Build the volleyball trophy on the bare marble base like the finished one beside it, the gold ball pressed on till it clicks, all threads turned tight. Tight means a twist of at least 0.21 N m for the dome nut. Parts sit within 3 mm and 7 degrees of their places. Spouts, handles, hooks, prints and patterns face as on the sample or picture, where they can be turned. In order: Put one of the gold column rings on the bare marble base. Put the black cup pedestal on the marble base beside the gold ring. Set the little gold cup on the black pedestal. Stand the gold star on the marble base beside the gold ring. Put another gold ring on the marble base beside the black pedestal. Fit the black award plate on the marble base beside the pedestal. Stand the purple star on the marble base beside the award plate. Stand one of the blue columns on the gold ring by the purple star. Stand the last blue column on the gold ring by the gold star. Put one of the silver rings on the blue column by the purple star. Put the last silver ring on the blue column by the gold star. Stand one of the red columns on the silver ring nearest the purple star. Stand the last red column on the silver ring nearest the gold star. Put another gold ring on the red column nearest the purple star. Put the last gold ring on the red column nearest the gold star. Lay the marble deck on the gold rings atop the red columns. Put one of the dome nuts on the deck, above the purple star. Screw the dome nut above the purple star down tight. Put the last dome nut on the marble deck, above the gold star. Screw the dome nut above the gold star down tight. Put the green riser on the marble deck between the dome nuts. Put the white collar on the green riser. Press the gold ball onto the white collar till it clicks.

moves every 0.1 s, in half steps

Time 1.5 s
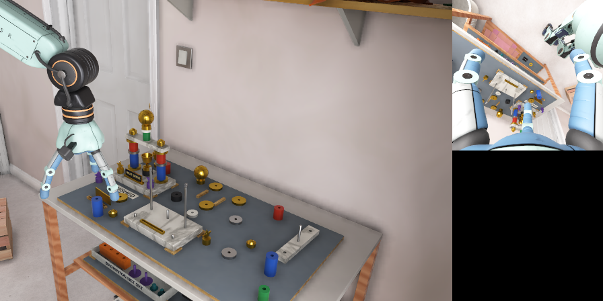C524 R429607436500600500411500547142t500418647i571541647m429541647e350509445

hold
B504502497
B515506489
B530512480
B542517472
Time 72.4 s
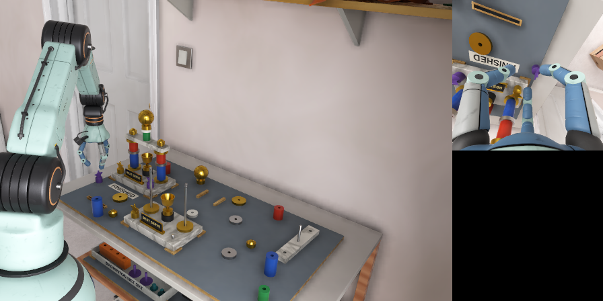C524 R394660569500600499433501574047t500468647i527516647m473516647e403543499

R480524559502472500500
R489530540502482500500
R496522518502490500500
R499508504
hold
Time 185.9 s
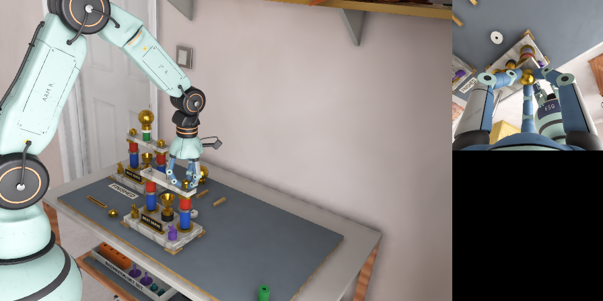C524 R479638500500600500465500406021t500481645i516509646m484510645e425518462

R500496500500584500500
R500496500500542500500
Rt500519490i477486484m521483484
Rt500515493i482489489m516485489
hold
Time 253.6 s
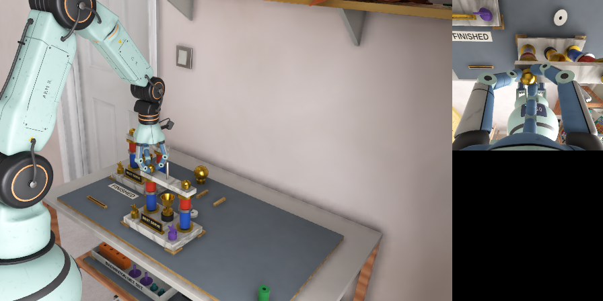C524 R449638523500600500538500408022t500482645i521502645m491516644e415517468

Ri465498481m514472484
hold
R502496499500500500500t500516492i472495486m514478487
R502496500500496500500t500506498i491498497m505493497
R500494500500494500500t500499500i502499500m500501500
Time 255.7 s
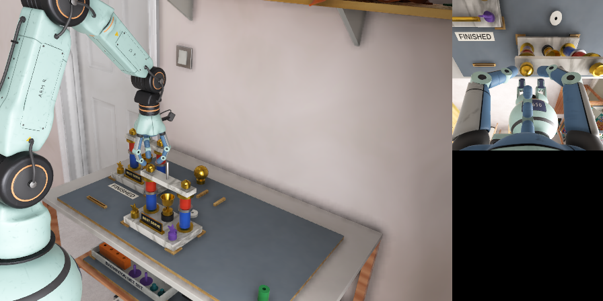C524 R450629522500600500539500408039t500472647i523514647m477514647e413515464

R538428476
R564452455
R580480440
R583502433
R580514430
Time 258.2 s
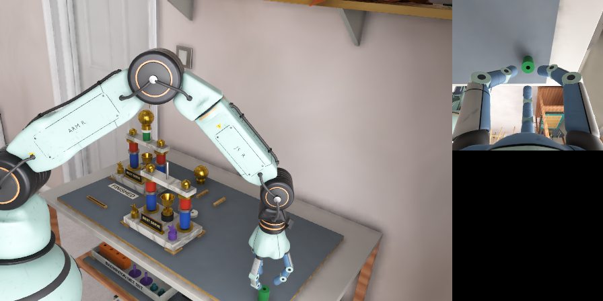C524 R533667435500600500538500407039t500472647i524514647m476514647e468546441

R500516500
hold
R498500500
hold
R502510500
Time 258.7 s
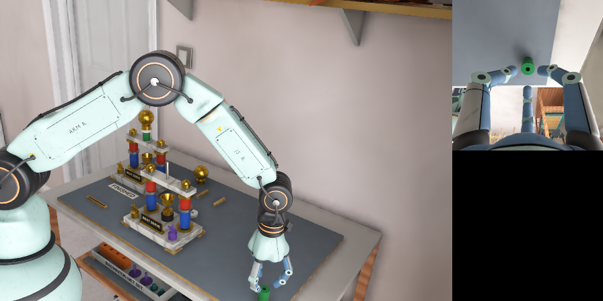C524 R533668435500600500538500407039t500472647i524514647m476514647e469547441

R503530503
R503544503t500505500i496498500m504497500
R501546502
R500536500t500505500i496498500m504498500
R500516500t500505500i496498500m505498500
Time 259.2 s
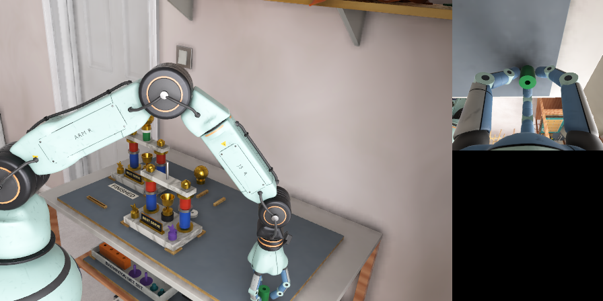C524 R534678436500600500538500407030t500477647i520512647m480511647e473553441

Rt500505500i496498500m505498500
Rt500505500i496497500m505497500
Rt500503500i498499500m505497500
R500488500t500505497i492496496m507496496
R500470500t500511494i485491491m514491491
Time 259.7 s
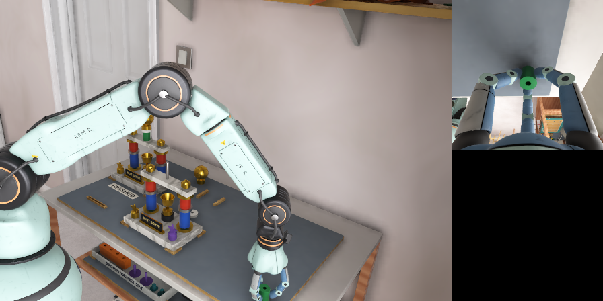C524 R534677436500600500538500407022t500481646i517510647m484509647e473553441

R489448510t500511494
R475428527i486492493
R459424544m513493493
R446430557t500512495i485492493m514493493
R440440562t500513494i483490491m516492491
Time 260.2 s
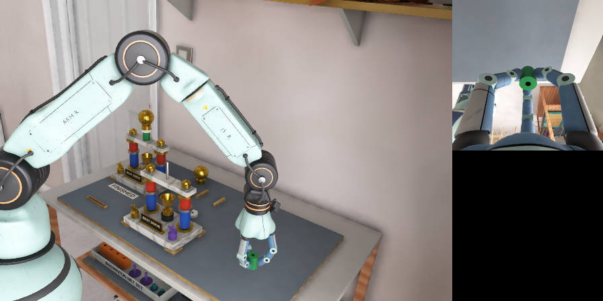C524 R524658446501600500538499407021t500482646i517510646m485509646e461538446

R440444564t500515493i481489489m518490489
R439446566
R437446567
R435448567
R435448569501500502500
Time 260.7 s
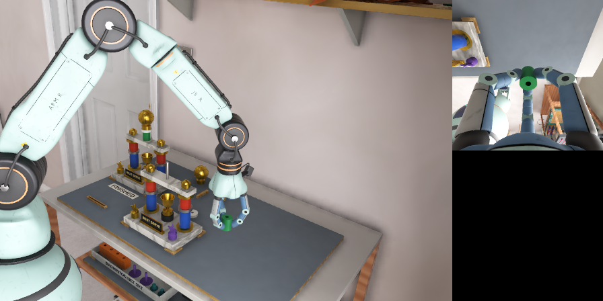C524 R506643465501600499538499407021t500482646i517510646m485509646e443524453

R437450569
R437452569
R435452569
R435450569
R434452571
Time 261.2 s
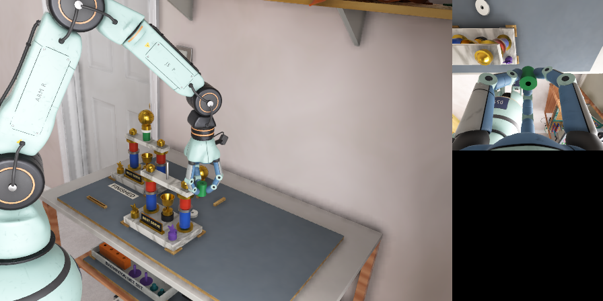C524 R489630484501600500538499407021t500482646i517510646m485509646e426516455

R434454571
R434454571i480488488
R434456571
R434462571
R434468573
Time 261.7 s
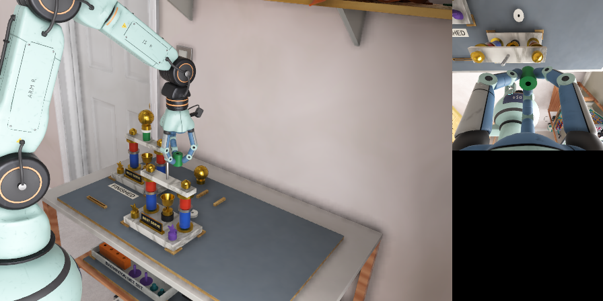C524 R472619502501600499538499407020t500482646i517509646m485509646e413512455

R445486561
R464512539
R483522519
hold
hold
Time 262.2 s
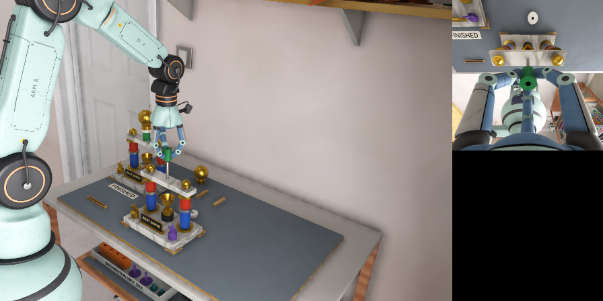C524 R464620511500600500538500407020t500482646i517509646m485509646e412512457

hold
hold
R500506502502500499500
R500514502503500497500
R500516500
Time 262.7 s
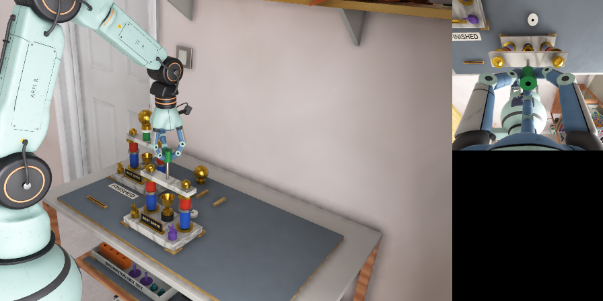C524 R464621511502600501538500407020t500482646i517509646m485509646e412512457

R500514500
R500510500
hold
hold
hold
R500516500
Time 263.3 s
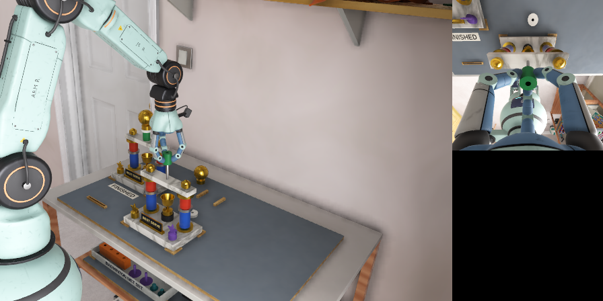C524 R464623511502600501538500407020t500482646i517509646m485509646e413513458

R500536500
R500550500
R500554500
R500544500500500498500
R500528500
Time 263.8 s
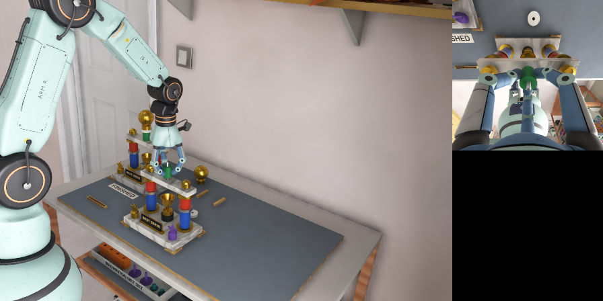C524 R464635511502600501538500407020t500482646i517509646m485509646e417516463

R498512500
hold
R500500500
hold
Rt500512495i484491492m513493494
Rt500504498i494497497m505497498
R500500500500502500500t500499500i501500500m499500500
Rt500497500i503501500m497501500
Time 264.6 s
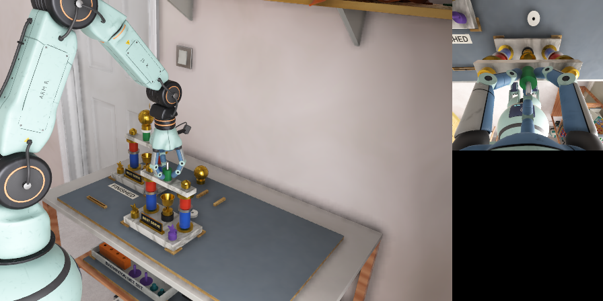C524 R464637511503600501537500407023t500481646i518510646m484509646e418516463

Rt500495500i504502500m496502500
Rt500494500i505503500m494504500
Ri503502500m495503500
R500498500
R500480500
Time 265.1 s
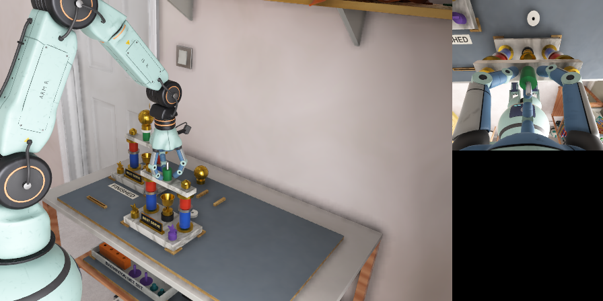C524 R464637511503600501537500407035t500474646i523513646m478513646e418516463

R502458500500498500500t500493500i505504500m494503500
R509440506500488500500
R517434514500476502500
R529446525498468501500i502501500
R539468534498464500500
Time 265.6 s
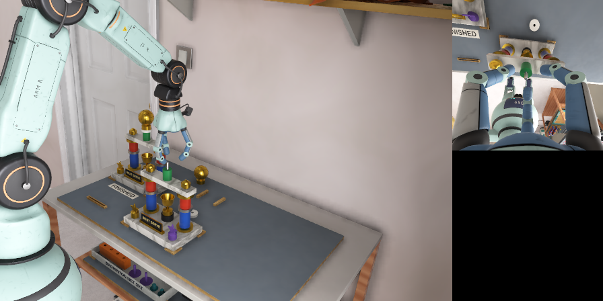C524 R466623513502600502548500412048t500467646i528516646m472516646e415514460

R546494540498464500500
R548516542498464501500
R545550537500466502500
R538578531500466500500
R529596525500468498500
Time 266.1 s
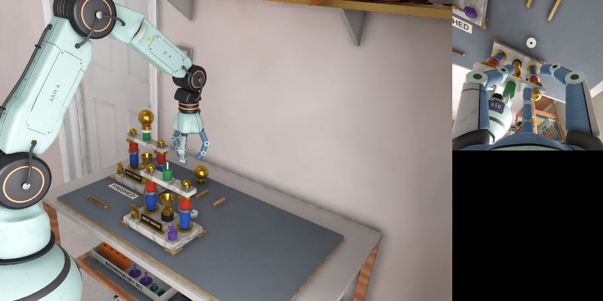C524 R479631524500600500577500436049t500467646i528516646m472516646e427522472

R519602517500472498500
R512606511500474500500
R509606506500478500500
R505606503500480500500
R503602503502482500500
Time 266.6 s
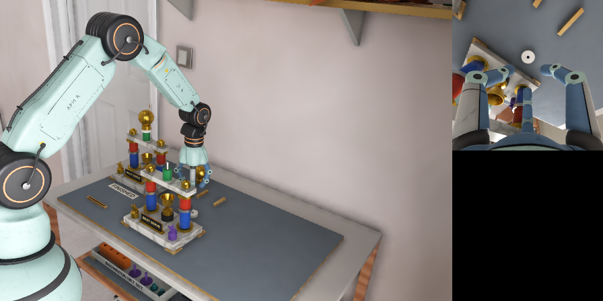C524 R483660527500600499590500455049t500467646i528516646m472516646e439536483

R501580502502488499500
R500554500500494498500
R498526500500496500500
R500508500
hold
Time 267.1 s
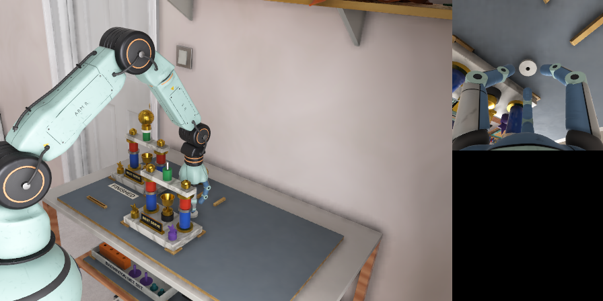C524 R483673528500600500592500462049t500467646i528516646m472516646e443543488

hold
R500514500
R500530500
R500538502
R500534502t500504500i496498500m503498500
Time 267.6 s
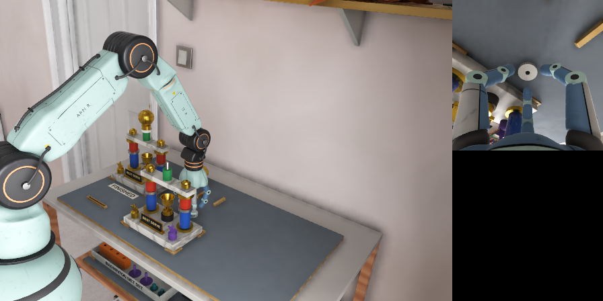C524 R483677528500600500592500462049t500467646i528516646m472516646e445547490

R500524500
R500510500t500504500i496498500m503498500
Rt500504500i496498500m503498500
Rt500504500i496498500m503498500
Rt500504500i496497500m503498500
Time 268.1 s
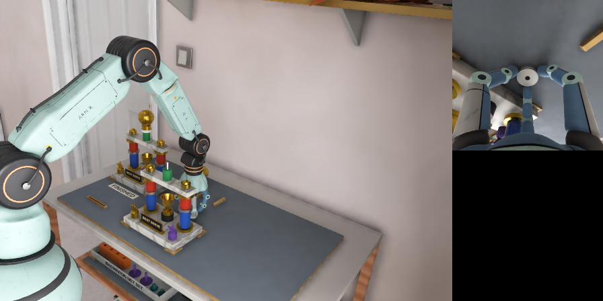C524 R483681528500600500592500462037t500474646i523514647m476513646e446549491

Rt500504500i496497500m504498500
Rt500504500i496497500
Rt500501500i498499499m501500500
R500500500t500503498i494496497m505497498
R500484500t500506497i490494495m509495496
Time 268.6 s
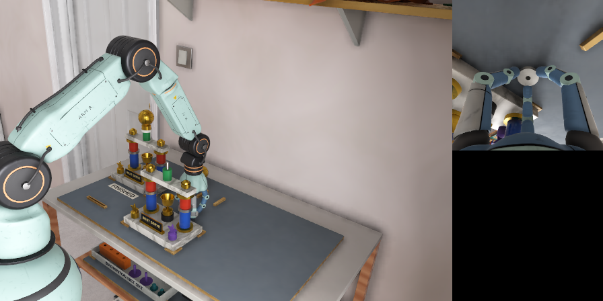C524 R483680528500600500592500462032t500476646i521512646m478512646e446549491

R500460500i492495497m508495497
R499432498t500505498i493496497m507497497
R497412497m506497498
R497402497t500504499i493496498
R493400494m505497498
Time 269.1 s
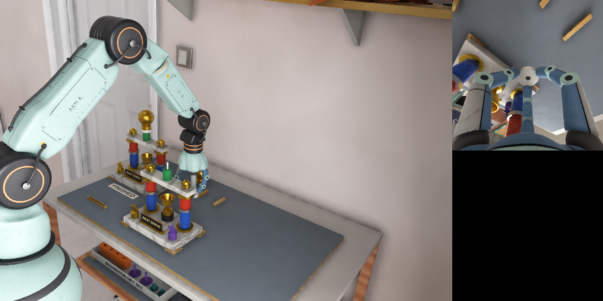C524 R482659527500600500592500462032t500476646i521512646m479512646e439537484

R488398489i494497498
R483398486
R480404481
R473404475m505498498
R466412470
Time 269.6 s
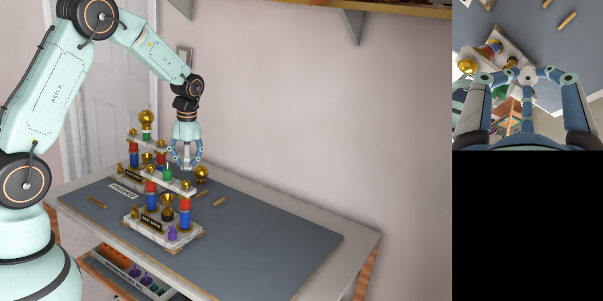C524 R476632522501600500592500462032t500476646i521512647m479512646e427522471

R459418466
R450430458
R447452453
R459488464
R478520480
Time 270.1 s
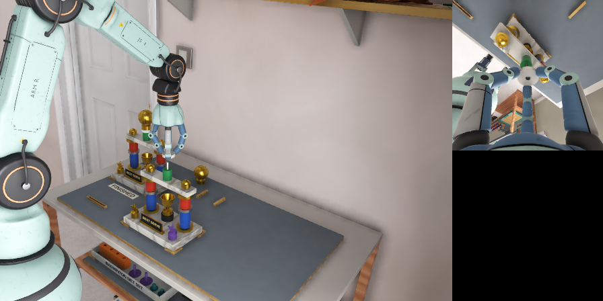C524 R464620511501600500592499462032t500476646i521512647m478512646e413513457

R495522495
R500510500
hold
hold
R500506502
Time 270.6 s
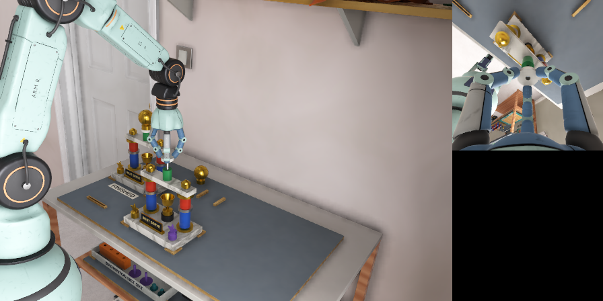C524 R464622511500600500592500462032t500476646i521512647m478512646e413513458

R500510502
R500514500
R500514500
R500508500
hold
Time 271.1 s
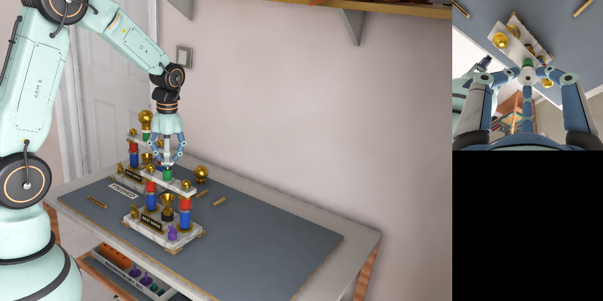C524 R464625512500600500592500462032t500476646i521512647m478512646e415514459

hold
R498512500
R498522500
R500524500
R500518500
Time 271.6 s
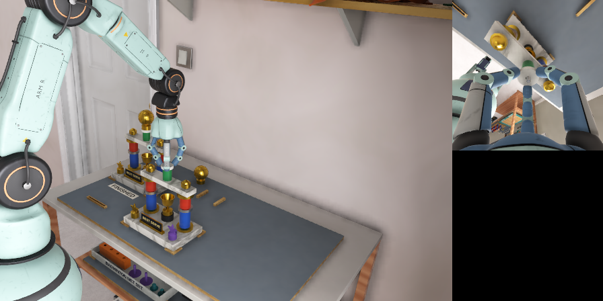C524 R464630512500600500592500462032t500477646i521512647m479512646e416514461

R500510500
hold
hold
R500500500500502500500t500502499i497498499m503499499
Rt500501500i499500500m500500501
R500500500500502500500t500498500i502501500m498501500
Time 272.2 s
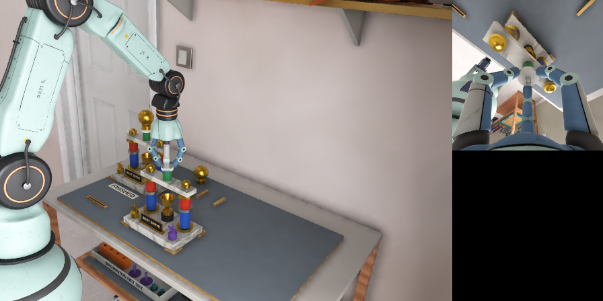C524 R464630512500600500592500461033t500476646i521513647m478512646e416515461

Rt500496500i504502500m496502500
Rt500493500i506503500m494503500
Rm496502500
hold
Ri501500500m500501500
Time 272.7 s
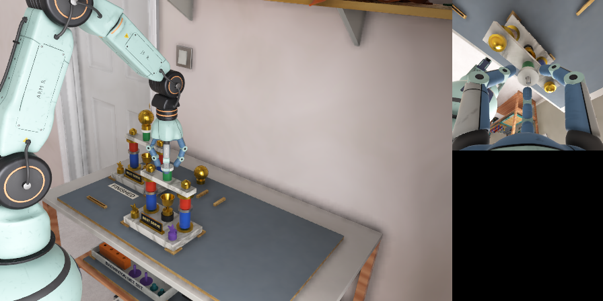C524 R464630512500600500592500460046t500469646i527516647m473515646e416515461

R500484500m500501500
R501462504t500496500i503502500m497502500
R511456533t500489500i509505500m490505500
R521466567m491505500
R528494591
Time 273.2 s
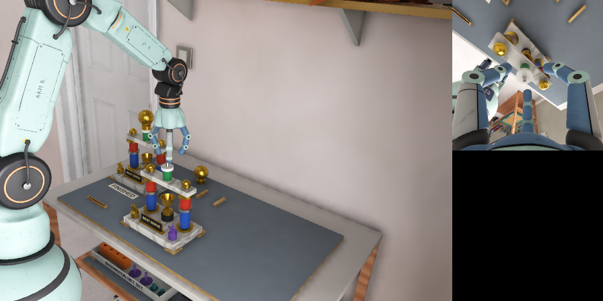C524 R466622519500600500592500460063t500460646i534520647m466519647e417515463

R532518600
R532534602
R531540597
R529544597502498499500
R529546595
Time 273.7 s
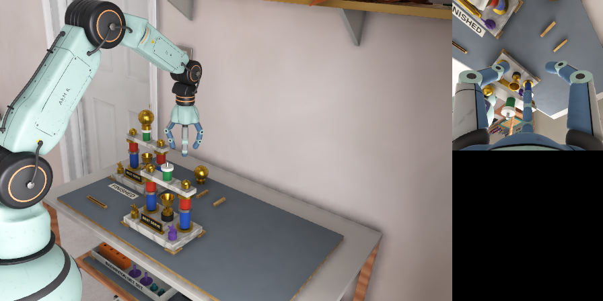C524 R475631546500600499592500461068t500458646i536521647m464521647e428530483

R529548595
R532550594
R532554594
R530554591
R529558587
